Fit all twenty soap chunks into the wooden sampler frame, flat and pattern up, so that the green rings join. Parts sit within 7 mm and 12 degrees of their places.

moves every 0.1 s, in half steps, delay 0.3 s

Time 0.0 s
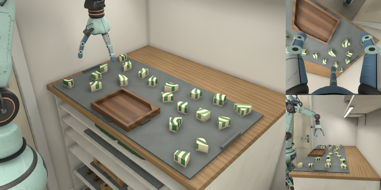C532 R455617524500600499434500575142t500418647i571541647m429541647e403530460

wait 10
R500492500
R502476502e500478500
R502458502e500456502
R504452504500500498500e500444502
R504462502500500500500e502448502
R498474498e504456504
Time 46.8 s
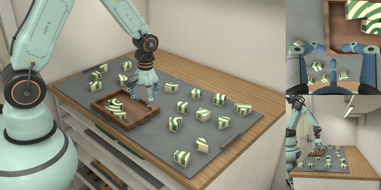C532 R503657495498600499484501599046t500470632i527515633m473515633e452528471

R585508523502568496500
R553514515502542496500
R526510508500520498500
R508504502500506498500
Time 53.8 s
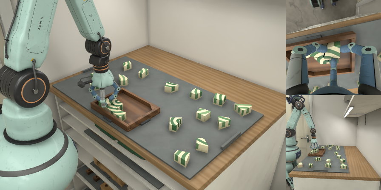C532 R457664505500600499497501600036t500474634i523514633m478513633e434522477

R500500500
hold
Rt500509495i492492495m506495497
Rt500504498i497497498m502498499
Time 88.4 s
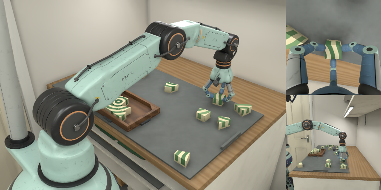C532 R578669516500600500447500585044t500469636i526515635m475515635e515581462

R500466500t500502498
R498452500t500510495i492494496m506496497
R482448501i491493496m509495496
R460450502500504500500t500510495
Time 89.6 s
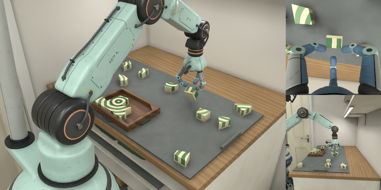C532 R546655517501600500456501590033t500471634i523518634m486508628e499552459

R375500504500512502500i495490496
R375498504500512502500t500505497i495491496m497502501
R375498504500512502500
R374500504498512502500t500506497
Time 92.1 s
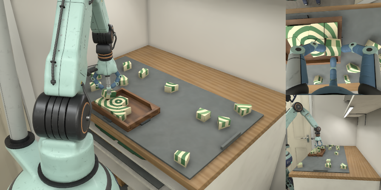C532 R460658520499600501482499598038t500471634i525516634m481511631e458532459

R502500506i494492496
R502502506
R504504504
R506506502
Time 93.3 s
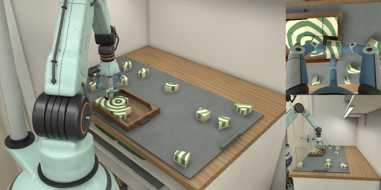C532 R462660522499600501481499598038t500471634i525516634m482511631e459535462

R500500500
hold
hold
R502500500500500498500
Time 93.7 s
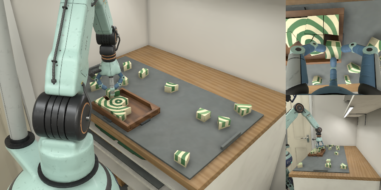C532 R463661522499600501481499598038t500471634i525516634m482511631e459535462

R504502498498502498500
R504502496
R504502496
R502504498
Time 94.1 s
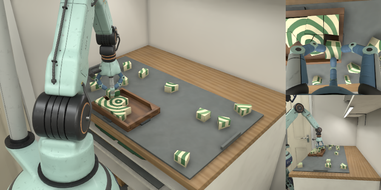C532 R463661522499600501481499598038t500471634i525516634m482511631e459535462

R502506498
R502508500t500504498i495498498m501499500
R500508500t500502500i496500500
R498508498t500500501i502503502m497501502
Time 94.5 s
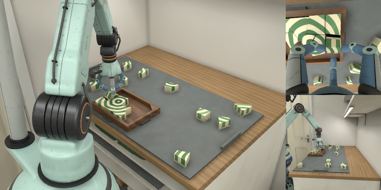C532 R464661521500600500482500598034t500473633i523513632m482511631e459535462

hold
Rt500499501m497502502
Rt500498501i503502501m497502501
R504492500498502504500t500493500i506504500m494504500
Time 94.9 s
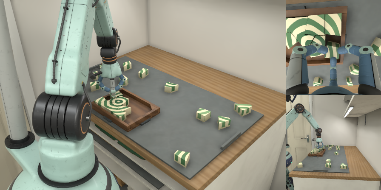C532 R464663521500600500482500598027t500477632i518510631m482510631e460536463

R508480502496508508500t500493500
R514482507491514511500t500495500i504503500
R521492509485520517500
R522500507485520517500
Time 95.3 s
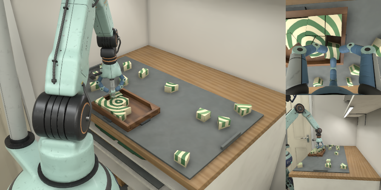C532 R464663521499600500482500598034t500475633i522512632m479512633e460536463

R516500507489514513500
R508500502496508508500
hold
R500500498500500500500
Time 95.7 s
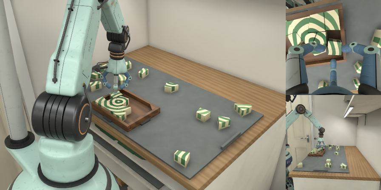C532 R468660522487599492495508600045t500469633i526515632m474515632e465539465

hold
hold
R500510500
R500524500
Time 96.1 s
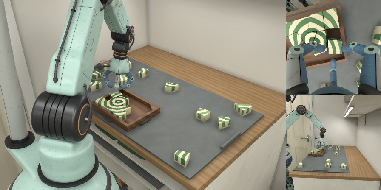C532 R469660523484598490498510599045t500469633i526515632m474515632e466540466

R500528500
R500524500
R500516498
R498508498
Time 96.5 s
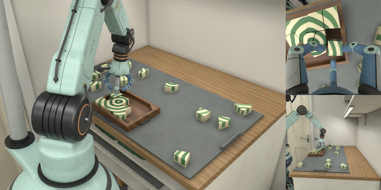C532 R469663522484598490498510599045t500469633i526515632m474515632e466541467

R494502498
R490500495
R488498493
R486500493
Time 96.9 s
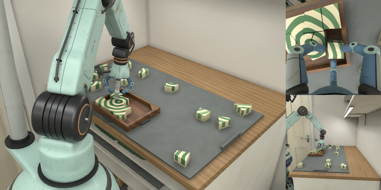C532 R468666522484598490498510599045t500469633i526515632m474515632e467543469

R486500493
R487500491
R487500491
R488500493
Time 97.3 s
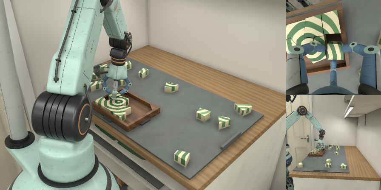C532 R466666521484598490498510599046t500469633i526515632m474515632e465542468

R488500493
R488500493
R490500495
R494500498
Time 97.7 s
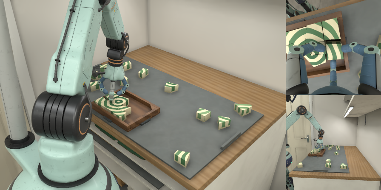C532 R463666519484598490498510599046t500469633i526515632m473515632e464541467

R496500498
hold
R502498500
R504494502
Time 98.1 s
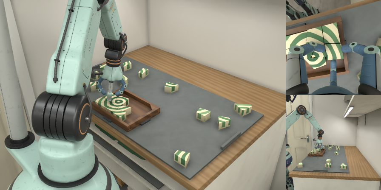C532 R461666518484598490498510599046t500469633i526515632m473515632e463540467

R502480502
R500468500
R500460500
R500460500
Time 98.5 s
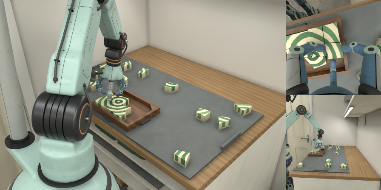C532 R462665518484598490498510599046t500469633i526515632m473515632e463540466

R500470500
hold
R500498500498500500500
hold
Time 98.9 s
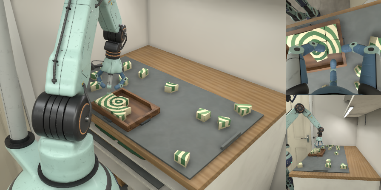C532 R462657518484598490498510600046t500469633i526515632m473515632e463536462

Rt500499501i503502503m497502503
R512502497500504498500t500496503i504502504m496502504
R529502492500510498500
R557502483498520496500
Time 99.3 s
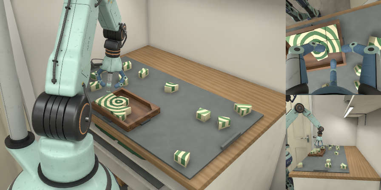C532 R462656518484598489498511599046t500469633i526515632m473515632e462535462

R588502473498532492500t500499501
R608502467498538492500
R614502463498540492500
R614502463497540490500
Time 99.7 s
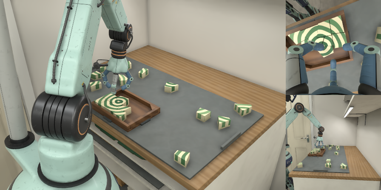C532 R471657516486598490510511599054t500465636i530517636m470517636e465535461

R614502465497542490500
R616500465499542490500
R616500463501542490500
R614500463501540490500
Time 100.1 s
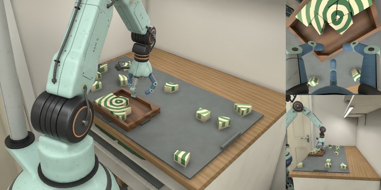C532 R495657508489599493540511591054t500465636i530517636m470517636e475534456

R616500463501542490500
R614500465500542492500
R614500465500542492500
R612500465500540492500
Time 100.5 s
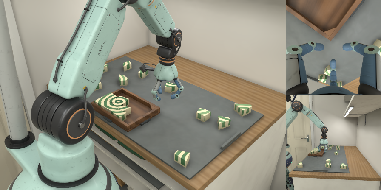C532 R521657500493600496567507574054t500465636i530517636m470517636e485536451

R608500467502538492500
R588506473502532494500
R557512481500522494500
R529512492500510496500
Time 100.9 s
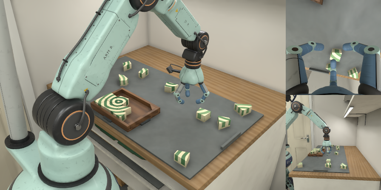C532 R545657492497600498587503550054t500465636i530517636m470517636e495540448

R508506498
hold
hold
R500510500
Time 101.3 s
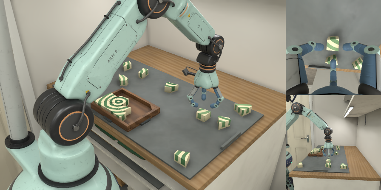C532 R556659489499600499593501537054t500465636i530517636m470517636e502544446

R498522498
R498534498
R500540500
R500534500
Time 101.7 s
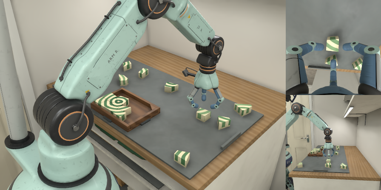C532 R556661489500600499593500538054t500465636i530517636m470517636e502544447

R500522500
R500510500
hold
hold
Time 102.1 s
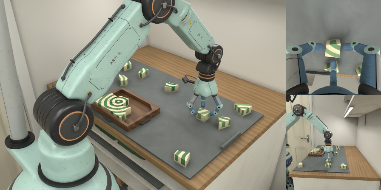C532 R556668489500600499593501538054t500465636i530517636m470517636e504548448

Rt500503498i495497496m505497496
Rt500512496i490494496m510494496
R500502500t500511497m510494497
Rt500501499i498499498m502499498
Rt500501497i497498496m502499497
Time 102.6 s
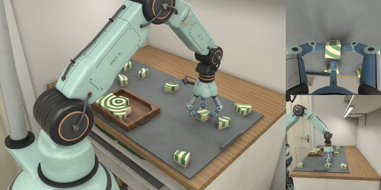C532 R556669489500600499593500538049t500467635i528516635m472516635e505548449

Rt500502497i496497496m503498497
Rt500505497i495496497m504498498
R498498500
R498492500t500508497i492494496m507496497
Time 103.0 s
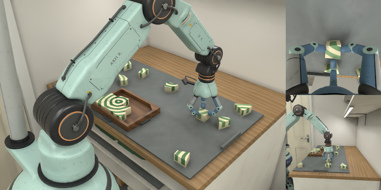C532 R556669489500600499593500538041t500471633i524515632m476514632e505549449

R500482500t500508497
R500466500i490493495m508495496
R498452500t500509496m508494496
R482448499
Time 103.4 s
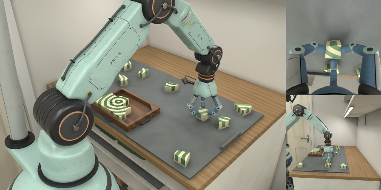C532 R556668489500600499593500538041t500471633i525515632m477514632e505548449

R462452496498500500500
R430470492
R401490488
R383500485
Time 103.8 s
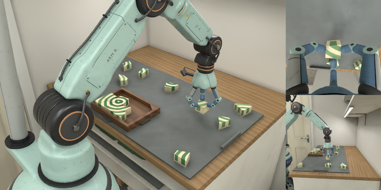C532 R553658488500600499593500538041t500471633i524515632m477514632e501543446

R379500485i490491494
R379500485
R377500484
R377500484
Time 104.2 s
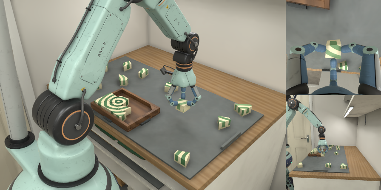C532 R532655486501600498593500538040t500471633i524515632m477513632e489533443

R379500485
R381500485500502502500
R389502487
R416510491i491490494
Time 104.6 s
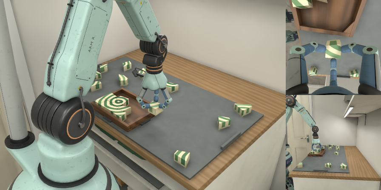C532 R505655482501600498593499538040t500471633i524515632m478513632e476525439

R448516495
R478510499
R494504500
R500500500502500502500t500510495m506495497
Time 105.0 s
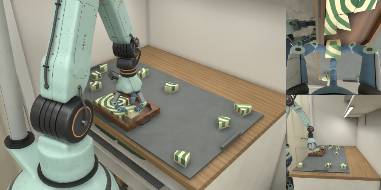C532 R484657479501600498593499537040t500471633i524515632m478513632e466521436

R500500500
hold
hold
R500502498498504502500
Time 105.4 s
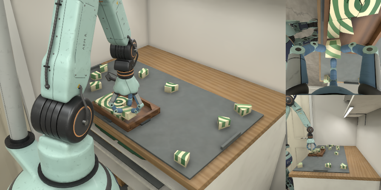C532 R483658479500600499593500537040t500471633i525514632m478513632e466521437

R500506498498506502500
R500510498
R500510498500502500500m505495497
R500508500
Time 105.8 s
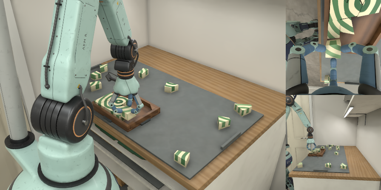C532 R482658479499600498594501535040t500471633i525514632m478513632e466521437

R500506502
R500504504
R498504506
R498504504i491490494m504496498
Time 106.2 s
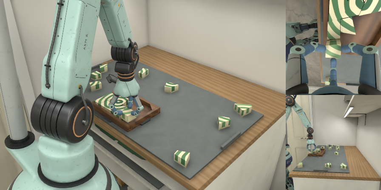C532 R482660479499600498594501534040t500471633i525514632m478513632e467522439

R500504502
R500506500
R500508500
R500508500
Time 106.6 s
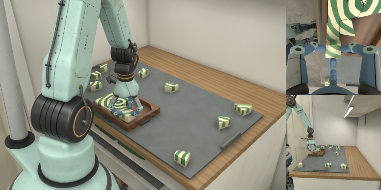C532 R482661480499600498594501534040t500471633i525514632m478513632e467523440

R500510500
R500510500
R500510498
R500510498
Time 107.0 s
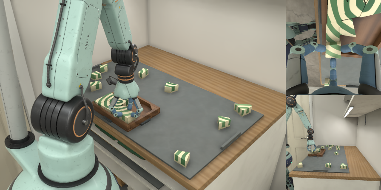C532 R482663480499600498594501534040t500471633i525514632m478512632e468524441

R500510498
R500510498
R500508498
R500504498t500510494i491489494m503497498
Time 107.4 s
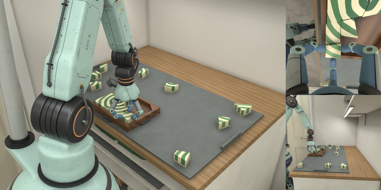C532 R482665480499600498594501534040t500471633i525514632m478512632e469525443

hold
hold
R498498500t500505497i495495497m502499499
R498496500t500500501i499500500m500500501
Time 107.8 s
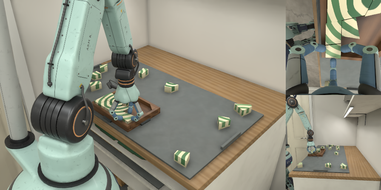C532 R482666479499600498594501534040t500471633i525514632m478512632e469525445

R500492500t500497500i502501500m498501500
R500486500t500495500i504502501m496502500
R500472500t500496500m495503499
R502462502i502501500m495503500
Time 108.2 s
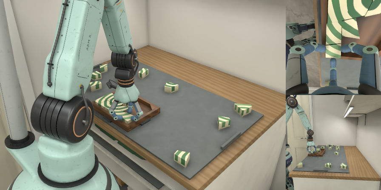C532 R482666479499600498594501534040t500471634i525514633m478512633e469525444

R511466515500504500500t500501500m497502501
R524474534500508500500t500501500
R544486563500514500500
R563496588500518500500
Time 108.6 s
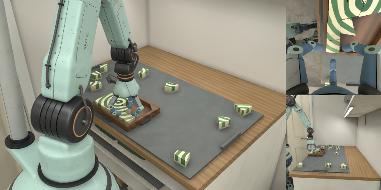C532 R482659480499600498594501534049t500466634i528516633m473515632e467522439

R570500600500520500500
R574500607500522498500
R576500605500524498500
R578500607502524498500
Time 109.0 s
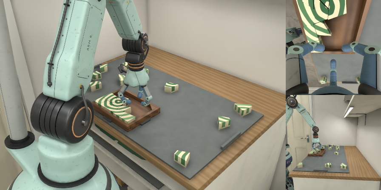C532 R493657495499600498597501523049t500467634i528516633m472516633e470525444

R575500609502522498500
R575500609502522498500
R574500603502522498500
R566502594502520498500
